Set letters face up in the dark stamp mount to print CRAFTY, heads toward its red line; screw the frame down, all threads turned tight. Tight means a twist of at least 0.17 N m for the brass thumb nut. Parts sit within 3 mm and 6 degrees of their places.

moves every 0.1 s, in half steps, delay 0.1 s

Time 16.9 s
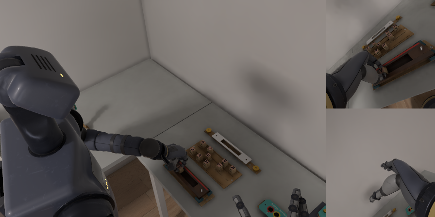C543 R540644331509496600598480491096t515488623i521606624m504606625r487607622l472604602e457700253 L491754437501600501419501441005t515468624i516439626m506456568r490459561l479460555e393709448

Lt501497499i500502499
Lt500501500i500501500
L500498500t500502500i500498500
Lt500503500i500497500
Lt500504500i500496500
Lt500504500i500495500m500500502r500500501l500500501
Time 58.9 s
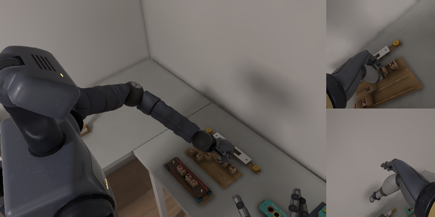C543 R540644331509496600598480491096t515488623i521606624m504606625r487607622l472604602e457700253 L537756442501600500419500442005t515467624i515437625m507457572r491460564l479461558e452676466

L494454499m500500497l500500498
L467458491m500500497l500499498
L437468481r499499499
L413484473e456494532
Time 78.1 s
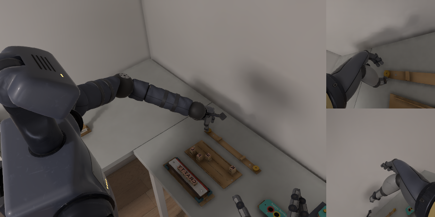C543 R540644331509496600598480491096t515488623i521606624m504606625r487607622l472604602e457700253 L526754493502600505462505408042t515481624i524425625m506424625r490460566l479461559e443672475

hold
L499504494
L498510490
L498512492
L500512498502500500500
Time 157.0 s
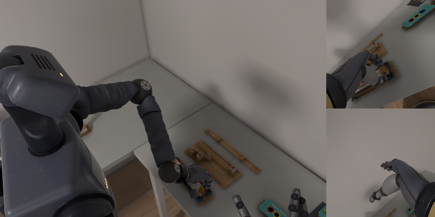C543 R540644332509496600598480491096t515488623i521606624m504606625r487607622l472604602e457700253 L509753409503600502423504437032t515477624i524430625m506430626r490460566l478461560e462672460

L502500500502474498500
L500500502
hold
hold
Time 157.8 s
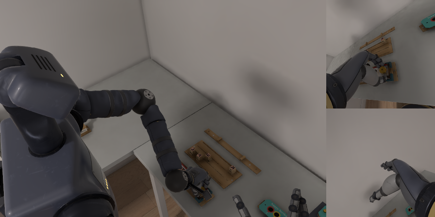C543 R540644331509496600598480491096t515488623i521606624m504606625r487607622l472604602e457700253 L510753409503600504441505419032t515477624i524430625m506430626r490460566l478461560e463677455

L500498502
hold
hold
hold
Lt500495500i500505500m500506500
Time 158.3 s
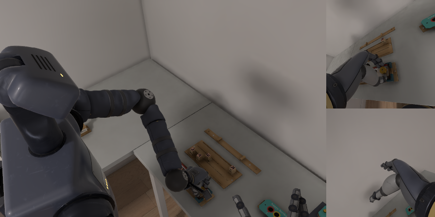C543 R540644331509496600598480491096t515488623i521606624m504606625r487607622l472604602e457700253 L510753409503600504441505419032t515477624i524430625m506430626r490460566l478461560e463677455

hold
Lt500495500i500505500m500506500
Lt500495500i500506500m500506500
Lt500496500i500501500m500506500
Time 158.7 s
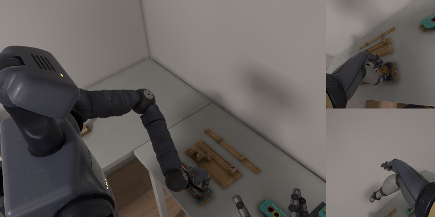C543 R540644331509496600598480491096t515488623i521606624m504606625r487607622l472604602e457700253 L510753409503600504441505419021t515472624i524435626m506436626r490460566l478461560e463677455

Lt500496500m500506500
Lt500497499i499504499m500502499
Lt501493498i499507499m500503498r500500499l501499498
Lt501492497i499507498m500504497r500500497
Ll501500497
L500500500498514500500r500500497l501500497e502486510
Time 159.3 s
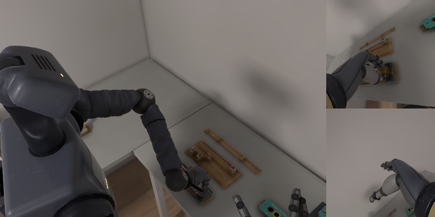C543 R540644332509496600598480491096t515488623i521606624m504606625r487607622l472604602e457700253 L510753409503600504441505419016t515469624i524436626m506439625r490460564l479460558e463677455

L500500500498540500500r500500497
L500500502500570500500r500500497l500500498
L500500502500594500500t501492498r500500497l500500498e479440557
L500500502500606500500t501491498l500500498
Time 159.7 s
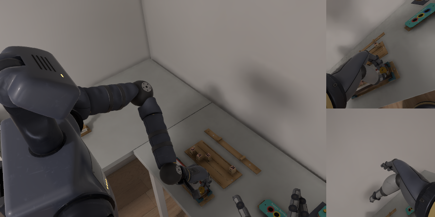C543 R540644331509496600598480491096t515488623i521606624m504606625r487607622l472604602e457700253 L510753409504600503416505446016t515470624i524437625m506440625r490460560l479461555e462672461

L500500502498608500500r500499497l500499498e459442560
L500500502498610500500t500490498i499507499l500499498e454456553
L500500502498610498500t501489497i499507498m500505498l500499498
L500500500498610498500r500499499
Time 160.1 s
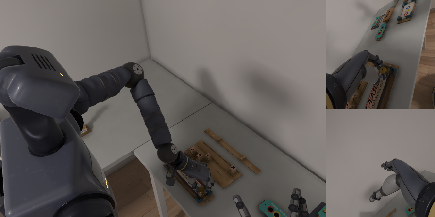C543 R540644332509496600598480491096t515488623i521606624m504606625r487607622l472604602e457700253 L510753409504600499403504524016t515469624i524436626m506439625r490459557l479460552e455660473

L502500500498610498500i499508498l500499499
L504500499498610500500r499499499
L502500500498610500500e565464448
L502498498498610500500e547502453
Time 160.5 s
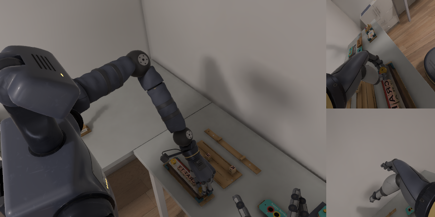C543 R540644331509496600598480491096t515488623i521606624m504606625r487607622l472604602e457700253 L511753409503600495452506587016t515469624i524436626m507440625r490458556l478459551e463646470

L502498498500610502500t500489497r500498499e534538458
L502500498500610502500e527560455
L500500500500610502500e529566445
L500500498500610500500e531564434
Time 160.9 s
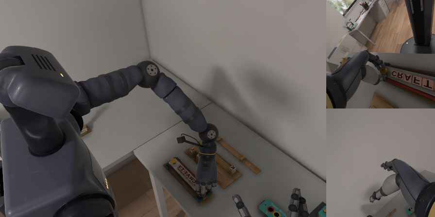C543 R540644332509496600598480491096t515488623i521606624m504606625r487607622l472604602e457700253 L511753409499600494521506598016t515469624i524437626m507440625r490457556l478458551e471651460

L500500498500610500500e533556424
L500500498500600500500e531540426
L500500500500582502500
L500500500502556502500
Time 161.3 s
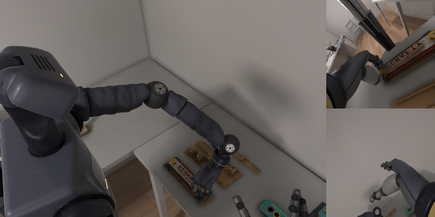C543 R540644331509496600598480491096t515488623i521606624m504606625r487607622l472604602e457700253 L511753409495600496588506547016t515469624i524436626m507440625r490457556l478458551e477663445

L500500500502526500500
hold
hold
hold
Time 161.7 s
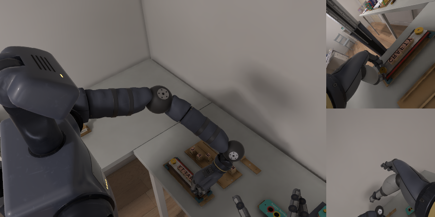C543 R540644331509496600598480491096t515488623i521606624m504606625r487607622l472604602e457700253 L511753409494600498595506530016t515469624i524436626m507440625r490457556l478458551e480663439

L500500502500492500500t501495499i499504499m500502499
L498498502500482500500t501500500i500500501m500501500
L498500502500456500500t500502500i500498500m500499500
L498500502500430500500t500503500i500497500m500498500
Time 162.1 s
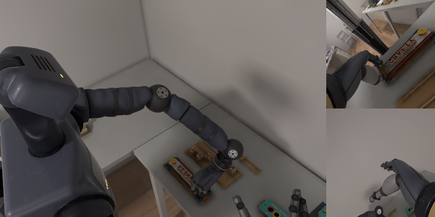C543 R540644331509496600598480491096t515488623i521606624m504606625r487607622l472604602e457700253 L511753409495600498592506539018t514470624i524436627m507439626r490457556l478458551e479663441

L499500504500406500500t500503499i500496499m500496499
L498500502500390500500t501506500i500494500m500493500r500501502l500501501
L496500503500382500500t501504500i500496499m500493499r500504504l501503503
L496498501498380500500m500495500r500501505l501502505e425478589
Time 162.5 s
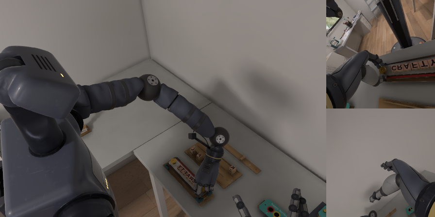C543 R540644332509496600598480491096t515488623i521606624m504606625r487607622l472604602e457700253 L511754409497600496544505590028t515475624i524430626m507432625r490457557l478459552e470663456

L498496500498384498500m500499500r500501503l501501503
L498496498498390498500r500499505l500500502
L497498496498410500500i500501500l500500502
L497498496498434500500
